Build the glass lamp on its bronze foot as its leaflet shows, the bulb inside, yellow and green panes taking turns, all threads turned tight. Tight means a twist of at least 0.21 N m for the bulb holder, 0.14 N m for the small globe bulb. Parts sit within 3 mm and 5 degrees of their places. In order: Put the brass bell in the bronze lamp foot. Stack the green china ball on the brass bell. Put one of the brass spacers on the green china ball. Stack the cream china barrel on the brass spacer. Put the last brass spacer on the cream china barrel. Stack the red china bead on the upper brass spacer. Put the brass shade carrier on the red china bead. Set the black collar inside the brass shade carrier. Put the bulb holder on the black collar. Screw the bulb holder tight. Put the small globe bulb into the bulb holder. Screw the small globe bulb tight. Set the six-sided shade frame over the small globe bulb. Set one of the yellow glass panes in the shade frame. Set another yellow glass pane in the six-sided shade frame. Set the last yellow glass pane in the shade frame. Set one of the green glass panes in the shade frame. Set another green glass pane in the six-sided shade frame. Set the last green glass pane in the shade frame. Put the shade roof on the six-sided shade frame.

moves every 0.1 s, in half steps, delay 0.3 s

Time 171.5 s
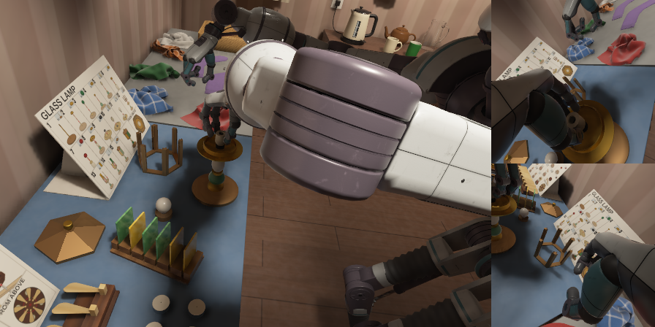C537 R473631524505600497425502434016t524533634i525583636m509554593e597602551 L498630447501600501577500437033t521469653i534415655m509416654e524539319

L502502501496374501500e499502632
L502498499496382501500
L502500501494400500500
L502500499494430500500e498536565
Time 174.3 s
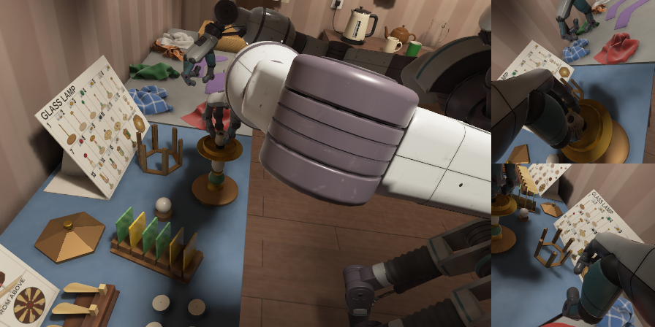C537 R473631524504600497425501434016t524533634i525583636m509554593e597602551 L499630447499600499564500424022t521464653i535423654m508421653e524540317

L495498504501556498500
L497498503502556499500e488566495
L497500503502556499500
L497500503501562498500e486582515
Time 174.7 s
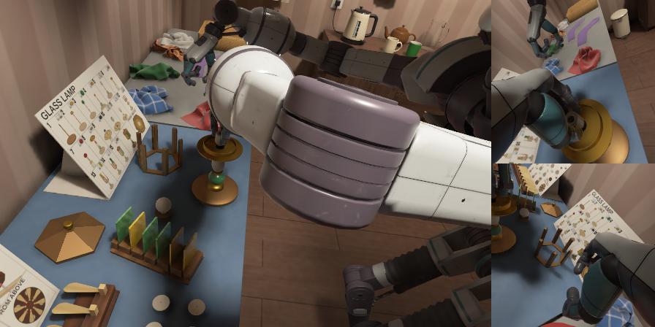C537 R473631524504600497425502434016t524533634i525583636m509554593e597602551 L499630447499600499528499404022t521464653i535422654m508421653e524544314

L497500505499572498500
L497500505499580498500e484572557
L499500504499590498500
L500500506499602498500e487544602
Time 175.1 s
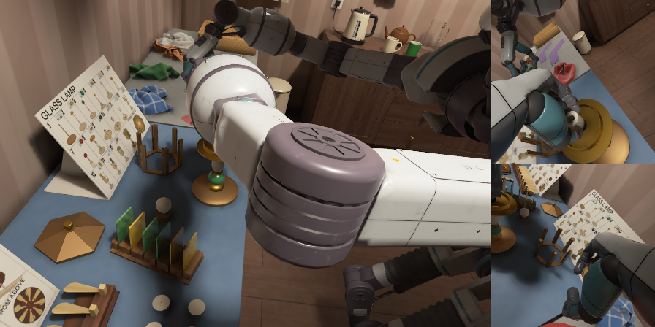C537 R473631524504600497425501434016t524533634i525583636m509554593e597602551 L499630447499600500488500401022t522464653i535422654m508422653e521558314

L502500506498612499500
L502500506498620499500e495510639
L504500505498624499500
L504500505496626501500e509486641
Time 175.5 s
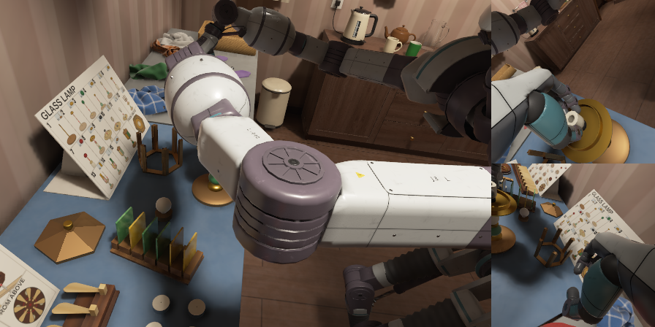C537 R473631524504600497425502434016t524533634i525583636m509554593e597601551 L498630447499600501433500426021t522463653i535422654m508421653e519571327

L506500505496620501500
L506500505496602501500e515476592
L505500503496574501500
L505500503496538501500
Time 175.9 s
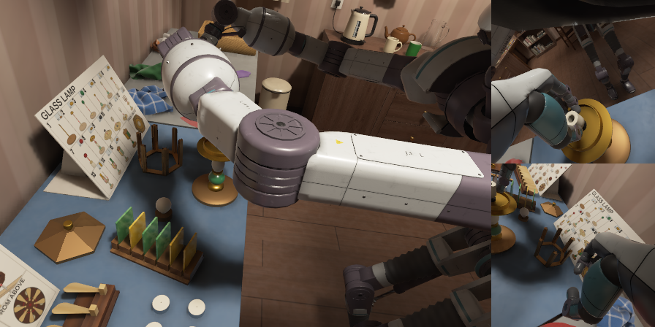C537 R473632524505600497425502434016t524533634i525583636m509554593e596602551 L498630447500600502400500501021t522463653i535422654m508421653e519572352

L505500503496514501500
hold
L504500501498500501500
Lt501476493i497513497m500508497
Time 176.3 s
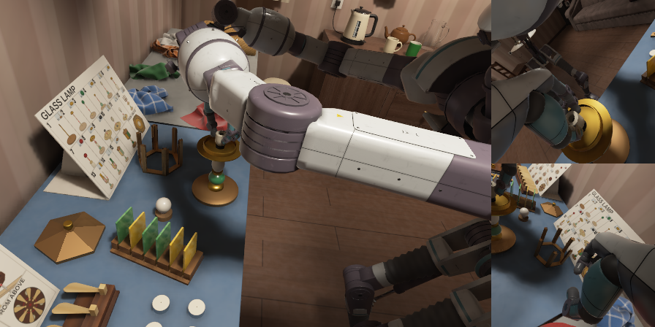C537 R473632524505600497425502434016t524533634i525583636m509554593e596602551 L498630447500600501415500552021t522464653i535422654m508422653e521569365

Lt500490498i499505499m500504499
L505500503500498500500t500501500i500500499m500499500
L505500503500496500500i500499500
L502500501500494500500i500499500m500499500
L502500501499474498500t500499500i500499500m500499500
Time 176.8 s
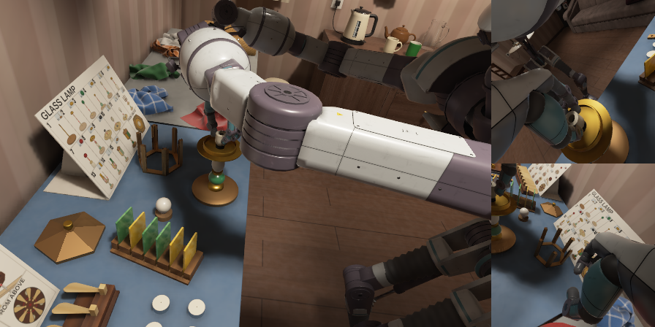C537 R473632524504600497425501434016t524533634i525583636m509554593e597602551 L498630447500600500415500553022t522464653i535422655m509422654e521569365

L501500502499446498500t500501500i500498500m500497500e495510464
L499502498500414500500t499502499i500497500
L497500497500390500500i500497500e486512404
L499500496502378499500i500499500
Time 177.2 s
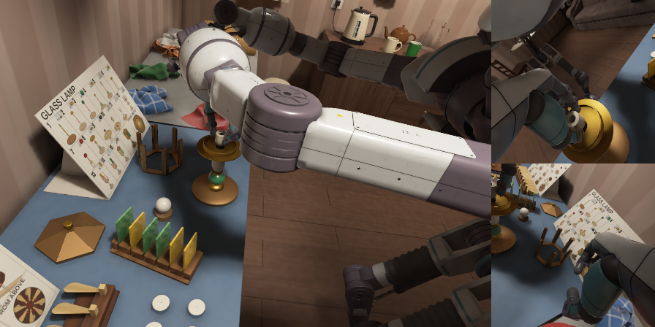C537 R473632524504600497425501434016t524533634i525583636m509554593e597602551 L499630447499600500411500546027t523467653i535420655m509420654e520570364

L497498497504374499500e494504360
L499498498504376499500i500499500m500499500e500494360
L498496499506380498500t500500501e508476364
L499498498506392498500i499499500m500499501
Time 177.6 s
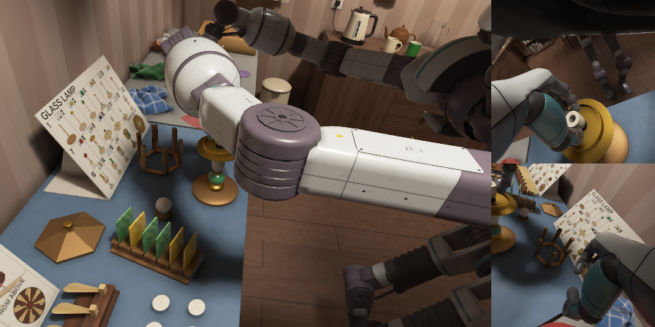C537 R473631524504600497425501434016t524533634i525583636m509554593e597601551 L499630448498600498402498479031t522469652i535417655m509418654e518572348

L499496498506406500500m500499501e514454408
L502496499504416501500
L502496499504424501500e517422451
L502498499504434501500
